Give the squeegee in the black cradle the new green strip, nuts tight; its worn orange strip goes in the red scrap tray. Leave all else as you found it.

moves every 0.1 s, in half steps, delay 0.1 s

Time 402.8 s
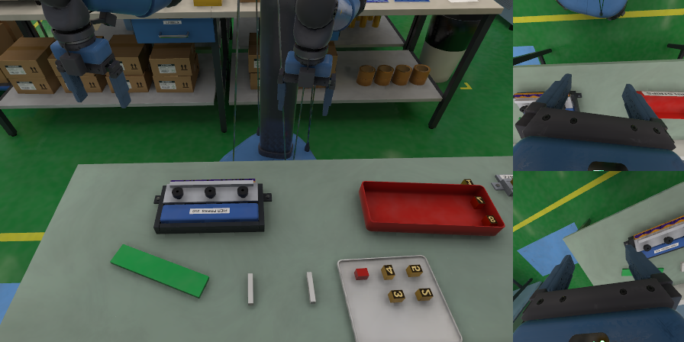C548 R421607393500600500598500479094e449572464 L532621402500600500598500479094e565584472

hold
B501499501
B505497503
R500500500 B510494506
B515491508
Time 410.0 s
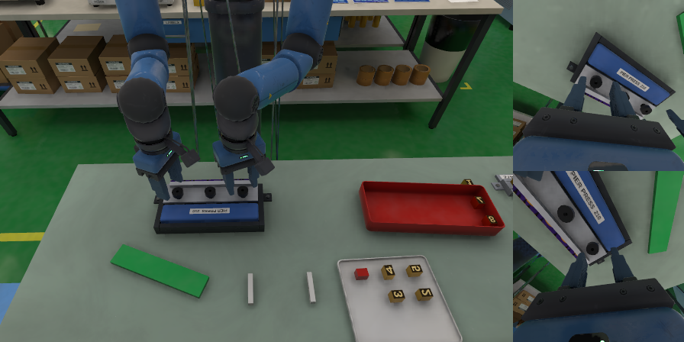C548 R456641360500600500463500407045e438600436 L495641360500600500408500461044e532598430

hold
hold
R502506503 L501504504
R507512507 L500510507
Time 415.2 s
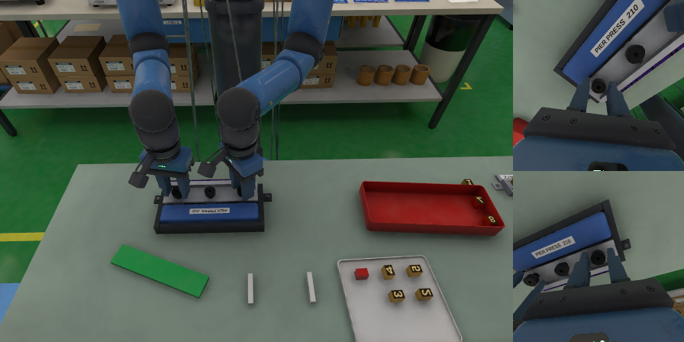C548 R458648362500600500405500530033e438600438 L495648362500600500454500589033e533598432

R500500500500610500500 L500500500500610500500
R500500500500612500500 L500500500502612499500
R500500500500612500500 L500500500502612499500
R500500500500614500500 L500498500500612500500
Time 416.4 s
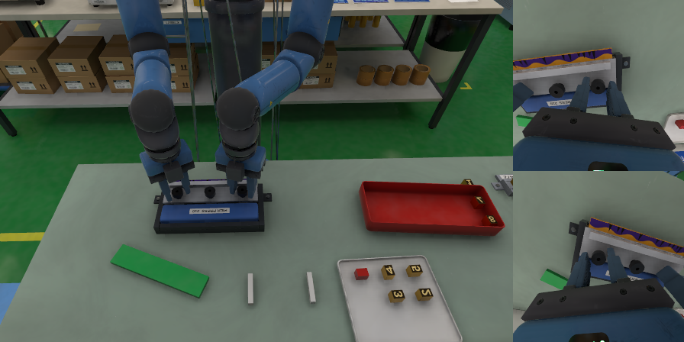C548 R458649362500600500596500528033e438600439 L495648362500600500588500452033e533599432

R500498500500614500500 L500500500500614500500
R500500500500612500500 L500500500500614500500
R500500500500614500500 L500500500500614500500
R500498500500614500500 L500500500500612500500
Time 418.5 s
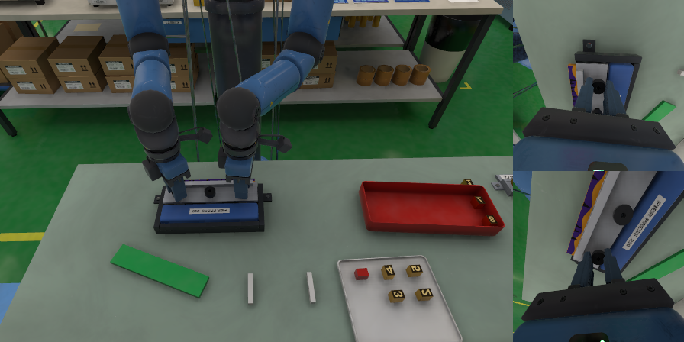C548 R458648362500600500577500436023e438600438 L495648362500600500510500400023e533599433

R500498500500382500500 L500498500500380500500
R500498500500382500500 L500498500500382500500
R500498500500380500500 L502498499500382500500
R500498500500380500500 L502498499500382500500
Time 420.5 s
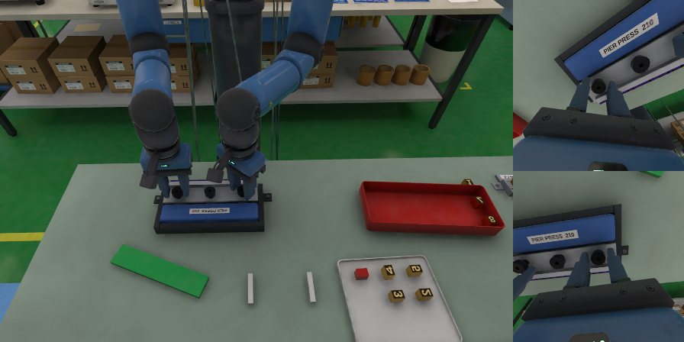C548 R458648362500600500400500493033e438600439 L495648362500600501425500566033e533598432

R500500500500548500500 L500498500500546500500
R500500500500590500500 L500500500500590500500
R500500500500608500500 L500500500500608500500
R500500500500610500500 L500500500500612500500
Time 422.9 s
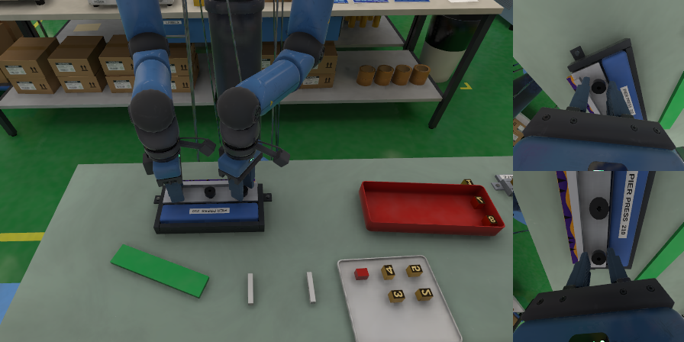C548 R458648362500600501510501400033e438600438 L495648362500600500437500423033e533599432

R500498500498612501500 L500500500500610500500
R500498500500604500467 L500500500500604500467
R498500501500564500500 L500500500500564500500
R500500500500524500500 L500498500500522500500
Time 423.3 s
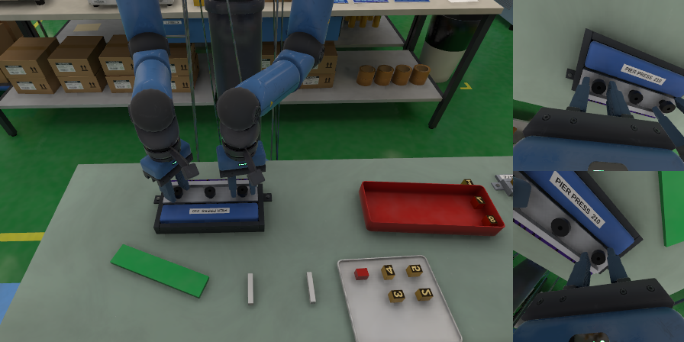C548 R458648362500600500437500422033e438600438 L495648362500600500401500489033e533598432

L500498500500504500500
hold
hold
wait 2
R500500500500450500500 L501500502500450500500
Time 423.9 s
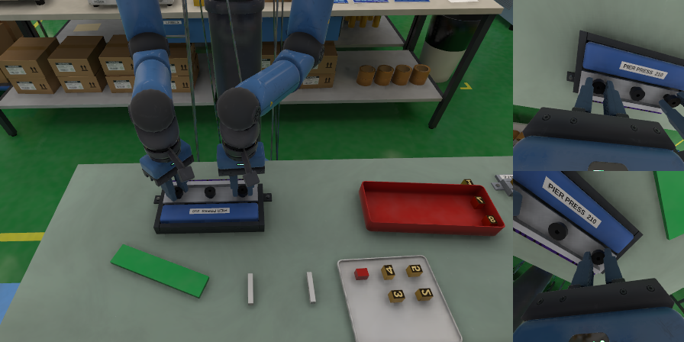C548 R458648362500600500434500425023e438600438 L495648362500600500400500493023e533598432

R500498500500400500500 L501500502500400500500
R500498500500382500500 L501500502500382500500
R500500500500382500500 L501500502500382500500
R501500502500380500500 L500500500500382500500
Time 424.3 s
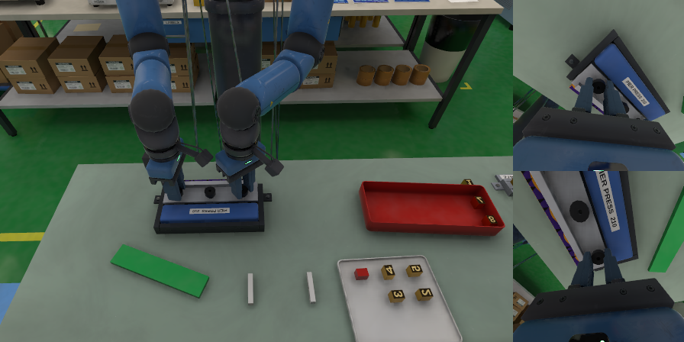C548 R458648362500600500509500400023e438600438 L495648362500600500437500423023e533599432

R501498502500382500500 L500500500500382500500
R499498503500382500500 L500500500500380500500
R499498503500382500500 L500500500500382500500
R500498500500380500500 L500500500500382500500
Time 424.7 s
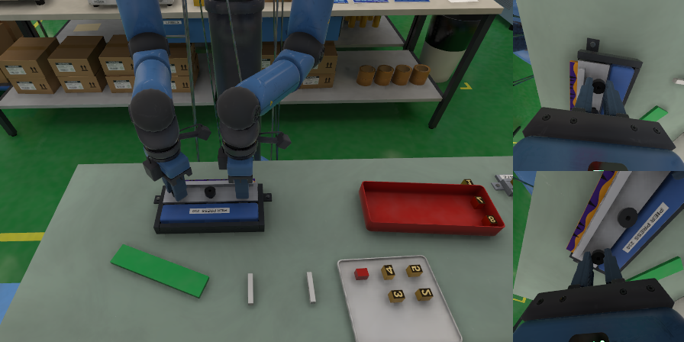C548 R458648362500600500577500436023e438600438 L495648362500600500510500400023e533599432

R500498500500380500500 L500500500500380500500
R498498501500382500500 L500500500500380500500
R498500501500382500500 L500500500500382500500
R498500501501382502500 L500500500500382500500
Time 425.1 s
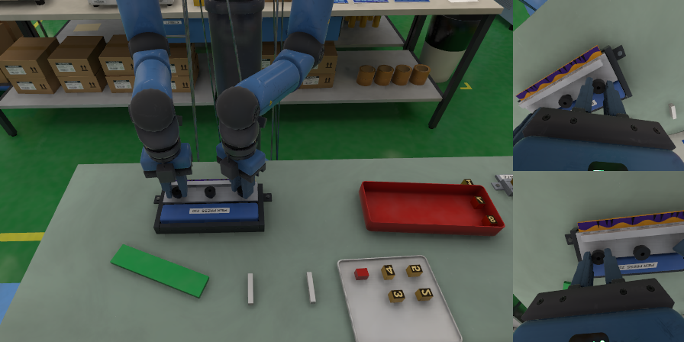C548 R458648362500600500595500531023e438600439 L495648362500600500589500455023e533598432

R498498501501382502500 L500500500500382500500
R498498501500382500500 L500500500500382500500
R498498501500380500500 L500500500500380500500
R498498501500380500500 L500500500500380500500
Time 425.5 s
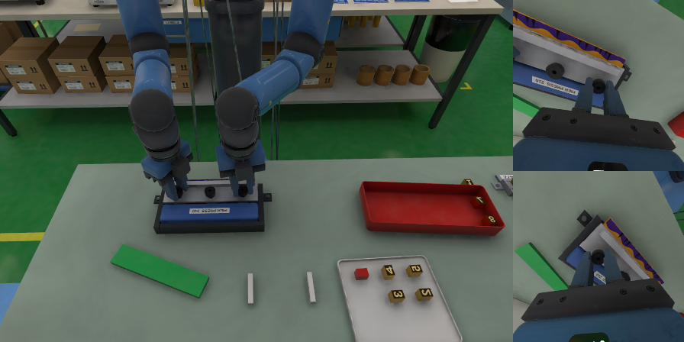C548 R458648362500600500535500594023e438600439 L495648362500600500591500542023e533598432

R497500499500382500500 L501500502500382500500
R497500499498382501500 L501500502500382500500
R497500499498382501500 L501500502500380500500
R497498499498382501500 L502500499500382500500
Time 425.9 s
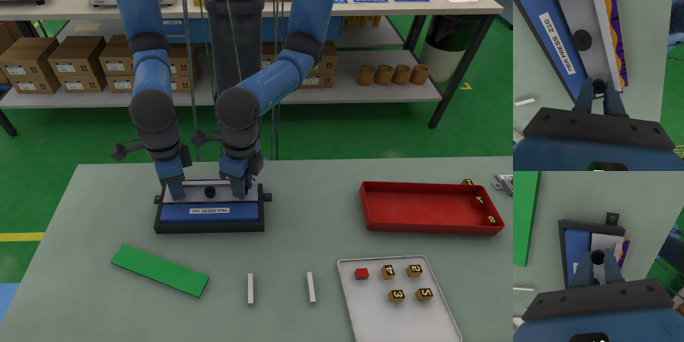C548 R458648362500600500448500586023e438600438 L495648362500600500523500597023e533598432

R497498499498390501510 L501500502500390500510
R497500499500430500500 L501500502500430500500
hold
R499500498498496501500 L501500502500496500500
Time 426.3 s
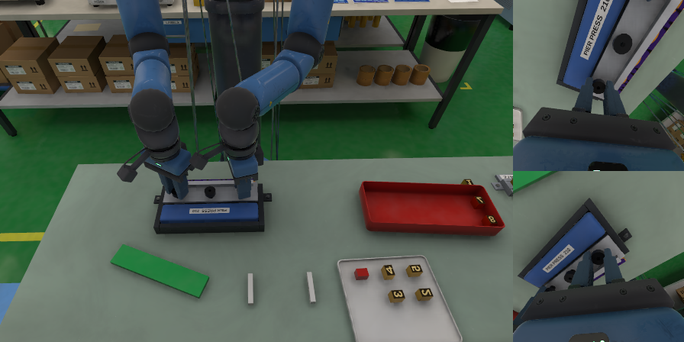C548 R458648362500600500412500547030e438600438 L495648362500600500471500596023e533598432

hold
R500498500
R500498500500510500500 L500498500500510500500
R500500500500548500500 L500498500500548500500
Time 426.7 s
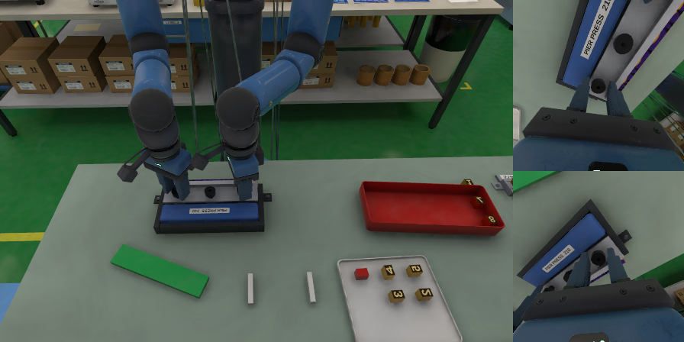C548 R458648362500600500413500550033e438600438 L495648362500600501473500596033e533598432

R500500500500590500500 L499500498500590500500
R500500500500610500500 L500500500500610500500
R500500500500612500500 L500500500500612500500
R500498500500612500500 L500500500500612500500
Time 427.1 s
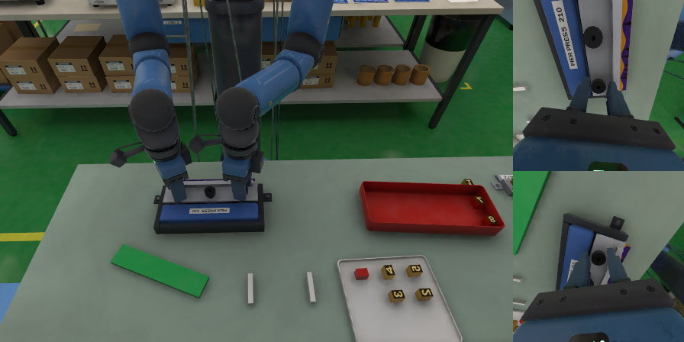C548 R458648362500600500470500596033e438600438 L495648362500600500546500589033e533598432

R500498500500614500500 L500498500500614500500
R500500500500614500500 L500498500500614500500
R501500502500614500500 L500500500500614500500
R500500500500612500500 L500500500500614500500
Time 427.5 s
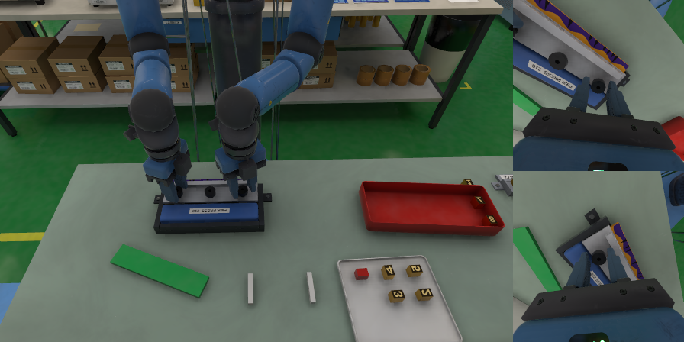C548 R458648362500600500544500590033e438600438 L495648362500600500594500533033e533598432

R500500500500612500500 L501500502500612500500
R500498500500614500500 L500500500500612500500
R500498500500614500500 L500500500500614500500
R500500500500612500500 L500498500500612500500
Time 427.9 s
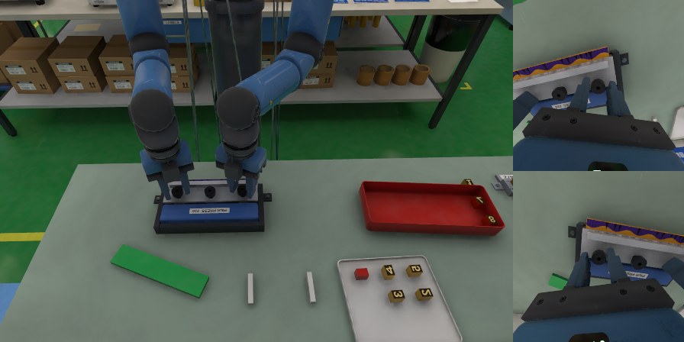C548 R458648362500600500597500526033e438600438 L495648362500600500587500450033e533599432

R500500500500612500500 L500498500500612500500
R500500500500614500500 L500500500500614500500
R500500500500614500500 L500500500500614500500
R501500502500612500500 L500500500500612500500
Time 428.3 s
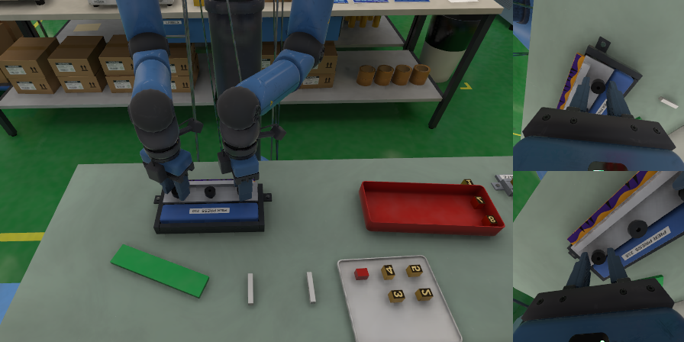C548 R458648362500600501583500444033e438600438 L495648362500600500519500402033e533598432

R500498500498612501500 L500500500500612500500
R500498500498612501500 L500500500500612500500
R500500500500614500500 L500498500500614500500
R501500502500614500500 L500498500498614501500
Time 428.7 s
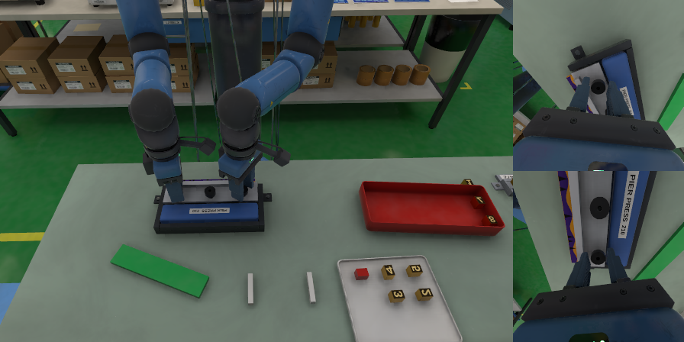C548 R458648362500600500501500400033e438600438 L495648362500600500431500428033e533598432

R500500500500606500467 L498500501498606501467
R500500500499564498500 L499500503500564500500
R500498500499522498500 L501500502500522500500
hold
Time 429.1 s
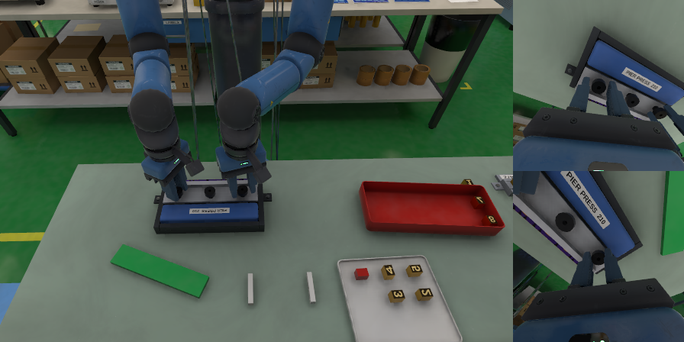C548 R458648362501600500453500412024e438600438 L495648362499600500404499471029e533599432

hold
R498498501
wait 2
R498498501498454501500 L500498500499454498500
R498498501498408501500 L500498500499408498500
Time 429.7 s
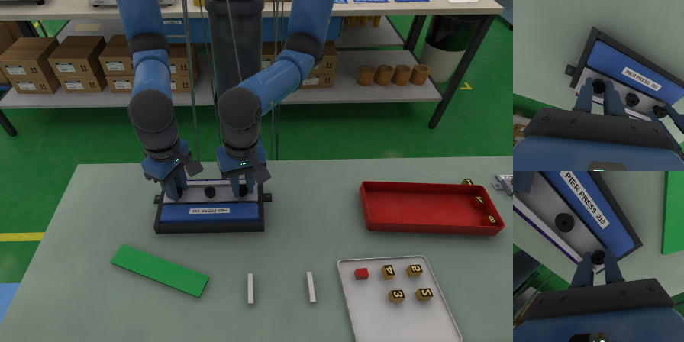C548 R458648362501600500457501410023e438600438 L495648362499600500406499467023e533599432

R498498501498392501500 L500498500500392500500
R498498501498390501500 L500498500500390500500
R498498501498390501500 L500498500502390499500
R498498501500390500500 L500498500502390499500
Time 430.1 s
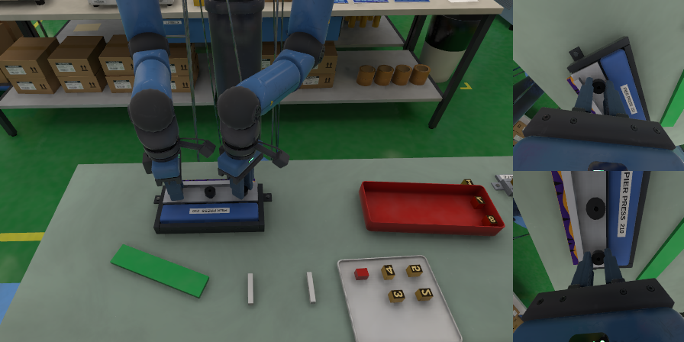C548 R458648362500600500536500407023e438600438 L495648362499600500460499408023e533599432

R498498501500390500500 L501498502500390500500
R500498500498390501500 L501498502500390500500
R500498500500388500500 L503498501502390499500
R498498501500390500500 L502498499500390500500
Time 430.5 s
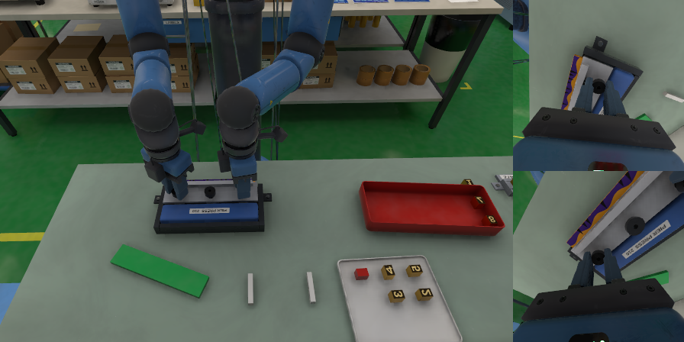C548 R458648362500600500593500464023e438600438 L495648362500600499541499409023e533599432

R498498501500390500500 L500498500500390500500
R498498501500390500500 L501498502500390500500
R500498500500390500500 L501498502500390500500
R500498500500390500500 L501498502500388500500
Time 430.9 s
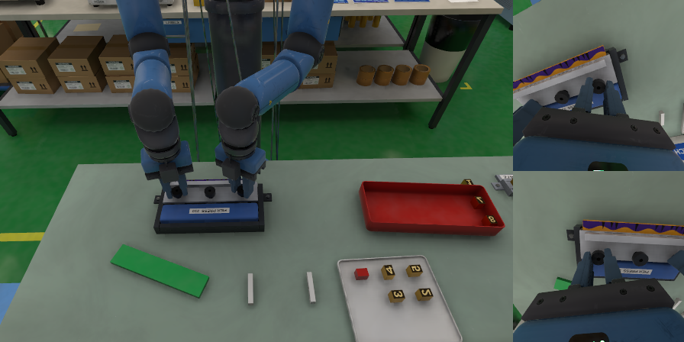C548 R458648362500600500589500545023e438600438 L495648362500600499595499469023e533598432

R500498500500390500500 L501498502500390500500
R500498500500390500500 L501498502501390502500
R500498500500390500500 L503498501500390500500
R498498501500390500500 L500498500500390500500
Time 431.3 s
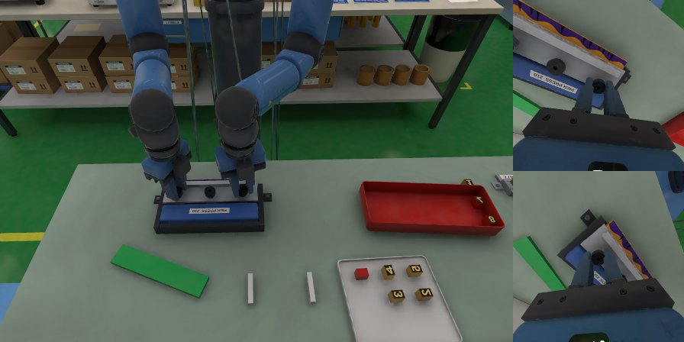C548 R458648362500600500527500596023e438600438 L495648362501600500587499549023e533598432

R498498501500390500500 L500498500500390500500
R498498501500390500500 L501498502500390500500
R500498500500388500500 L501498502500390500500
R500498500500396500500 L501498502500396500500
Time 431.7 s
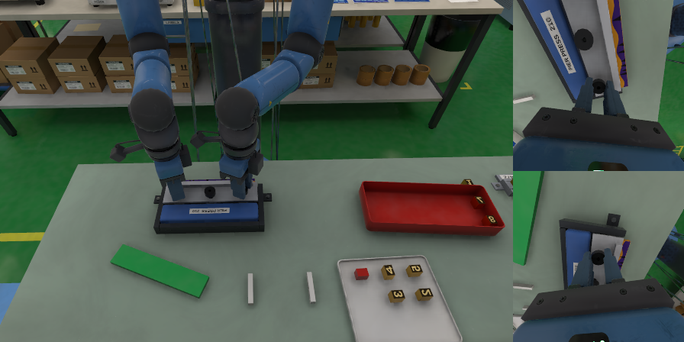C548 R458648362500600500447500585023e438600438 L495648362500600501522499598023e533598432

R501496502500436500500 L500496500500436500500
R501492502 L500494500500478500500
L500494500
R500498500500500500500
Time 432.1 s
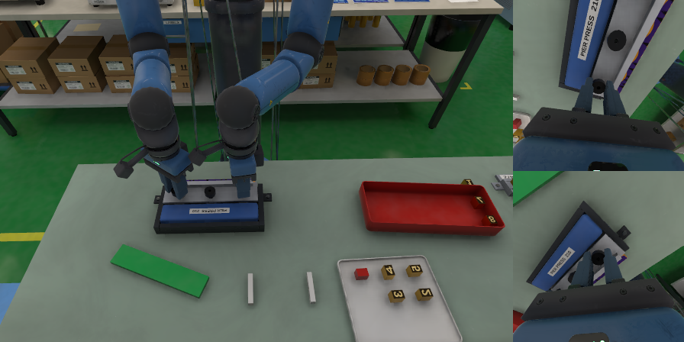C548 R458647362500600500419500558023e438600438 L495647362500600501483499599023e533598432

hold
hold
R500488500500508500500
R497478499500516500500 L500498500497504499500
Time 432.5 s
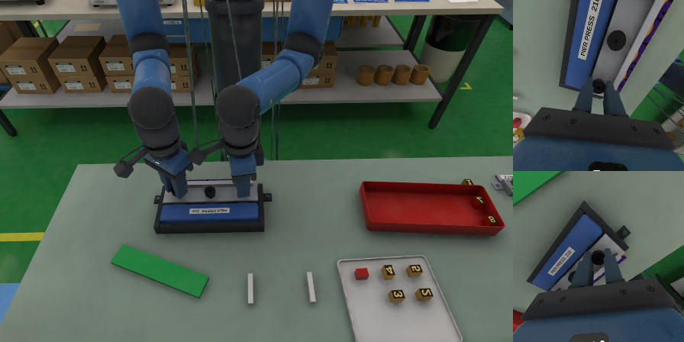C548 R458646362500600500420500560023e438600438 L495647362500600501483499599023e533598432

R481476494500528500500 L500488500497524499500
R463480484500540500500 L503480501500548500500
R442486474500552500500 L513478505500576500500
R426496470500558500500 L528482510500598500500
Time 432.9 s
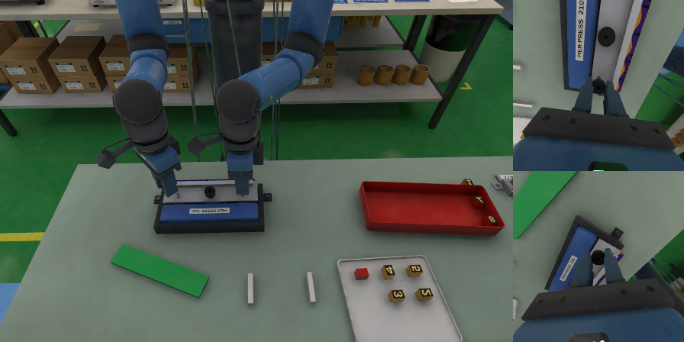C548 R450642358500600500441500580024e437599436 L497643363500600499518501598024e533599433

R426510470500560500500 L543488514500604500500
R435520472499558503500 L555494521502604499500
R453534481499552503500 L562500523500604500500
R473548489500546500500 L565504524500606500500
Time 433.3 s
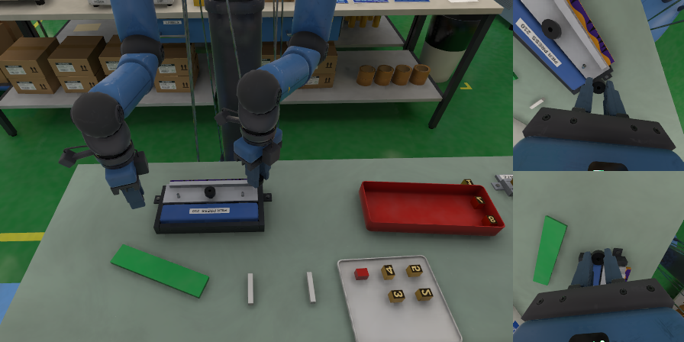C548 R437645353500600500475500597023e435599432 L506642366499600500577501564023e537600437

R487550495500534500500 L557518519499608498500
R493542497498522501500 L545534516501608497500
R497532499498512501500 L530544511501608497500
R500526500 L516544506500608500500
